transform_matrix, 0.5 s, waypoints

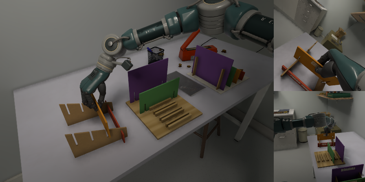R 643 -141 124, -1 6 -100, 45 89 5, 0, tips 16 38 125, 22 54 126, 5 52 124, -12 49 122, -28 50 109. Base. Camera 293 201 544, 37 -70 -61, -89 -45 -4
matrix: -0.892 0.452 -0.012 0.643 0.450 0.891 0.063 -0.141 0.039 0.051 -0.998 0.124; gripper: 0.000; thumb: 0.016 0.038 0.125; index: 0.022 0.054 0.126; middle: 0.005 0.052 0.124; ring: -0.012 0.049 0.122; little: -0.028 0.050 0.109
base: 0.000 0.000 0.000

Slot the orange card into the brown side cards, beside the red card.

matrix: -0.886 0.462 -0.045 0.644 0.457 0.884 0.095 -0.143 0.084 0.063 -0.994 0.107; gripper: 0.001; thumb: 0.016 0.051 0.120; index: 0.020 0.044 0.123; middle: 0.005 0.051 0.124; ring: -0.012 0.047 0.121
